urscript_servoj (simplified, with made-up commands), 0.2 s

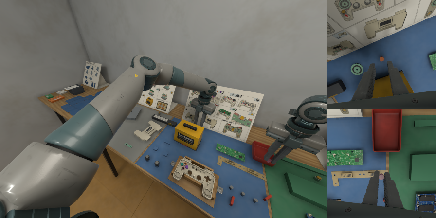R joints 116 50 -118 112 -78 77 -104, 560 -293 103, 1 -1 -100, -33 -94 0, 12. L joints 108 6 -124 67 120 -70 27, 713 22 65, 0 0 -100, -41 -91 0, 30. Torso joints 603. Base. Camera 139 32 545, 77 31 -56, 38 -93 0
right: servoj([2.0278, 0.8683, -2.0652, 1.9548, -1.3618, 1.3418, -1.8157])
right: rq_move(230)
left: servoj([1.8787, 0.1003, -2.1559, 1.1779, 2.0981, -1.2139, 0.4672])
left: rq_move(196)
set_torso([0.603])
set_base([0.000, 0.000, 0.0000])

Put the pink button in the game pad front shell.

right: servoj([2.0213, 0.7652, -2.0382, 2.0501, -1.3518, 1.2992, -1.6278])
right: rq_move(235)
left: servoj([1.8746, 0.0998, -2.1522, 1.1802, 2.0862, -1.2139, 0.4758])
set_base([0.000, 0.000, -0.0002])
